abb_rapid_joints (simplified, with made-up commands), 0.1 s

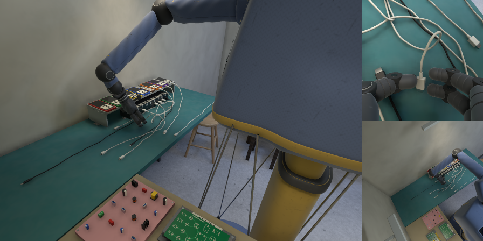R joints 88 7 -129 82 -77 16 14, 670 -111 22, -33 -36 -87, -83 55 8, 17, tips 0 -20 158, 15 19 160, -15 19 160. Torso joints 848. Base. Camera -7 686 629, 40 -77 -49, -87 -49 5
MoveAbsJ [87.7,7.4,-129.3,81.8,-77.1,15.9,14.3], v10, fine, tool0;
g_MoveTo 16.6;
Set_thumb [0.0,-20.4,158.0];
Set_index [15.2,18.9,159.6];
Set_middle [-15.2,18.5,159.6];
Set_torso [848.5];
Set_base [0.0,0.0,0.0];

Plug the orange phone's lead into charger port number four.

g_MoveTo 12.9;
Set_thumb [0.0,-18.4,157.0];
Set_index [15.2,16.9,158.6];
Set_middle [-15.2,16.5,158.6];
